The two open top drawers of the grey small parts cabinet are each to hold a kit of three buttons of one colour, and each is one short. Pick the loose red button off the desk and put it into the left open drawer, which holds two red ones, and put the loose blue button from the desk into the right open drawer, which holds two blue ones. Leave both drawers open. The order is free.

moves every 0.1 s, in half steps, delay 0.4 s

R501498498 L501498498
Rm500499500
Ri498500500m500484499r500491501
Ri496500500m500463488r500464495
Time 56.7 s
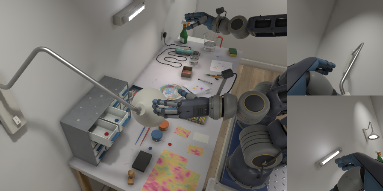C542 R545610482404526508506491599080t513490603i518589604m503590605r489590602e655589406 L516616367436526572576512564081t513510603i518411604m503411605r489410602e646597357

Ri496500500m501453468r502446473
Ri497500500m502464463r502456456
Rm501484473r502480460
Rm501496488
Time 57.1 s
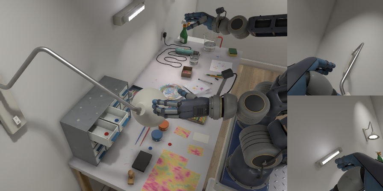C542 R545610482404526508506491599080t513490603i517589604m503580605r489584603e655589406 L516615367436526572576512564081t513510603i518411604m503411605r489410602e646597356

Rm500498494
Rt500501500i500499500m500500496r500500497
R498510503501500496500t500508501i499491500m500500497
R489528504502498491500t500512496i500487494r500500499
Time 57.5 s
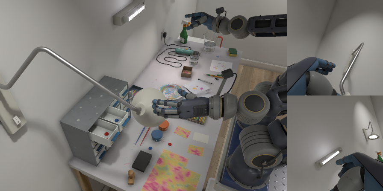C542 R545610482404526508506491599061t513490603i513589604m505537569r491533563e655589406 L516615367436526572576512564081t513510603i518411604m503411605r489410602e646597356

R480550507502498484500t500515490i500485488
R471572511504496478500t500513487i500489488
R467586510506496472500t500510490i500490493
R467594507506494469500t501510495i501492498
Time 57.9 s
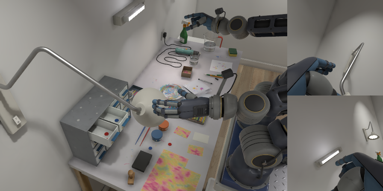C542 R544612482404528508506490599053t513494604i513582604m505537563r491534555e654589406 L516615367436526572576512564081t513510603i518411604m503411605r489410602e646597356

R469598504506492469500t500504500i501496499m500500499r500500499
R472598501506490469500t500504499i500497499m501500500r501500500 L503500500
R475600496507488468500t500506498i501494498m500500499
R479602494507488468500t501514495i502486495m500500497r500500498
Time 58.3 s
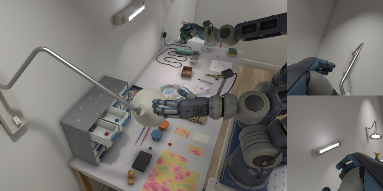C542 R538629484411544507501486599028t513511592i513566592m505537563r491534555e646585413 L516615367436526572576512564081t513510603i518411604m503411605r489410602e646597356

R482600491509486469500t500501499i500497499m499500500r499500500
R484600488508484470500t500497501i499505502m500500501
R487600485508484470500
R488600483509482472500r500500501
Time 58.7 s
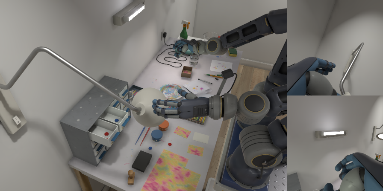C542 R532652484423564503489483598018t513518590i514560591m505537562r492534555e632583422 L516616367436526572576512564081t513510603i518411604m503411605r489410602e646597356

R489598479509480472500i500501500
R491598475509478472500
R494596475508478473500
R495594474510476475500
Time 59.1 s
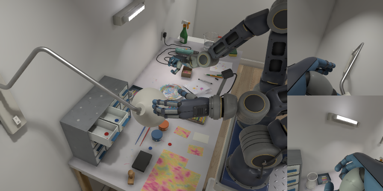C542 R529672482437578499476481595018t514518590i514561591m505537562r491534555e616583432 L516616367436526572576512564081t513510603i518411604m503411605r489410602e646597356

R496594472508474476500
R495594471508474476500
R494592468509472479500
R497592468509472482500
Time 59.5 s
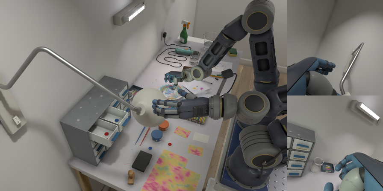C542 R527697476458591496455482587019t513517590i514562591m505537562r491534555e599588440 L516616367436526572576512564081t513510603i518411604m503411605r489410602e646597356

R498592466509470482500
R499592462508468483500
R501594460507468485500
R502594458507468485500
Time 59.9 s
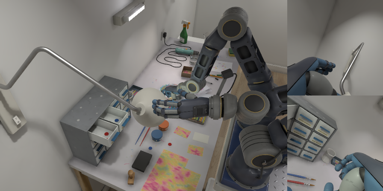C542 R526718470475597496435486575019t513517590i514562591m505537562r491534555e581598447 L516616367436526572576512564081t513510603i518411604m503411605r489410602e646597356

R506594456505468486500
R510594455506468489500
R514592455505468491500
R516586457503470492500
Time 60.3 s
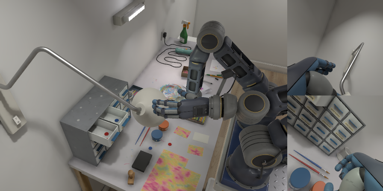C542 R526739462488599497418492556019t513517590i514562591m505537562r491534555e564612451 L516616367436526572576512564081t513510603i518411604m503411605r489410602e646597356

R516570462502476494500
R514550473501482496500
R509528485501490498500
R505510494500496500500
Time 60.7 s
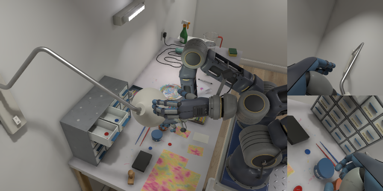C542 R528757453496600499407497537019t513517590i514562591m505537562r491534555e551631451 L516616367436526572576512564081t513510603i518411604m503411605r489410602e646597356

hold
hold
hold
hold
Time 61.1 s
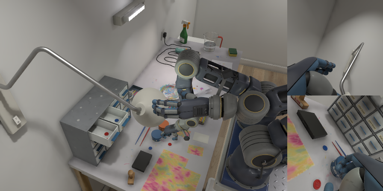C542 R531769447500600500403500524019t513517590i514562591m505537562r491534555e545643450 L516616367436526572576512564081t513510603i518411604m503411605r489410602e646597356

hold
R503496500
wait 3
R506508499
R508520499
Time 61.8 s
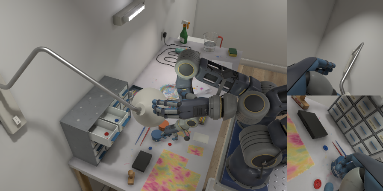C542 R531769447500600500403500524019t513517590i514562591m505537562r491534555e545643450 L516616367436526572576512564081t513510603i518411604m503411605r489410602e646597357

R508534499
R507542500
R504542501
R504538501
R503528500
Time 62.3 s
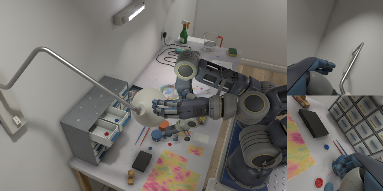C542 R531771447500600500403500524019t513517590i514562591m505537562r491534555e544645451 L516616367436526572576512564081t513510603i518411604m503411605r489410602e646597357

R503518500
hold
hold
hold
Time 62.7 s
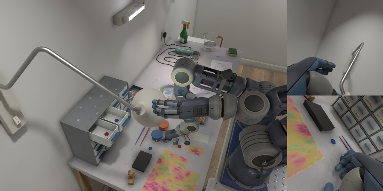C542 R532780447500600500403500524019t513517590i514562591m505537562r491534555e542655452 L516616367436526572576512564081t513510603i518411604m503411605r489410602e646597357

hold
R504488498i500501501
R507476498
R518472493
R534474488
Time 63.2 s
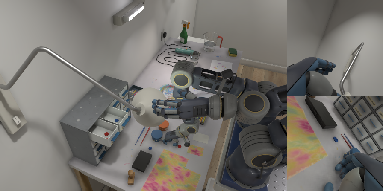C542 R533783447500600500403500524019t513517590i514561591m505537562r491534555e541658452 L516616367436526572576512564081t513510603i518411604m503411605r489410602e646597357

R549484485
R555498484500502500500
R545514487
R530524490
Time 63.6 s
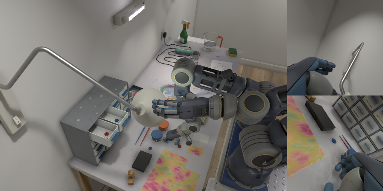C542 R535779446500600500403500524019t513517590i514562592m505537562r491534555e542654452 L516616367436526572576512564081t513510603i518411604m503411605r489410602e646597357

R515522497
R506516499
R503510500
hold
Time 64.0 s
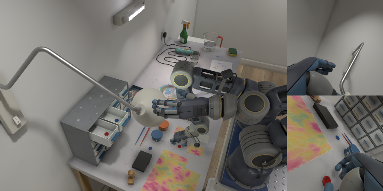C542 R545780443500600500403500525019t513517590i514562592m505537562r491534555e541658451 L516616367436526572576512564081t513510603i518411604m503411605r489410602e646597357

hold
Rt501505500i500495500
hold
hold
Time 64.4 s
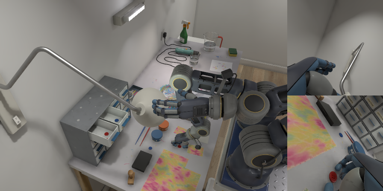C542 R546783443500600500403500525019t513517590i514562591m505537562r491534555e540663452 L516616367436526572576512564081t513510603i518411604m503411605r489410602e646597357

Ri500496501
Rt500501500i500496501
Rt500501500i500496501
Rt500503500i501495500
Rt500503500i500495500
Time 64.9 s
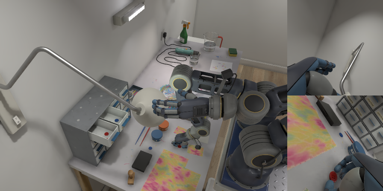C542 R546783443500600500403500525013t514521591i514558591m505537562r491534555e540663452 L516616367436526572576512564081t513510603i518411604m503411605r489410602e646597357

R503502500t500500499i500499500
R503504500t500502498i500497498m500500499r500500498
R503506500t501503498i501497498m500500497
R503506500t501504499i501496499r500500497
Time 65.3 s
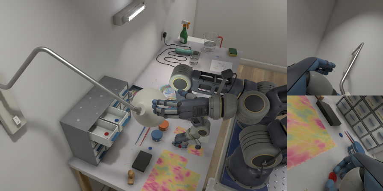C542 R546783443500600500403500525009t514523591i515553592m505537562r491534555e540663452 L516616367436526572576512564081t513510603i518411604m503411605r489410602e646597357

R503506500t500503499m500500497
Rm500500497r500500498
Rr500500498
hold
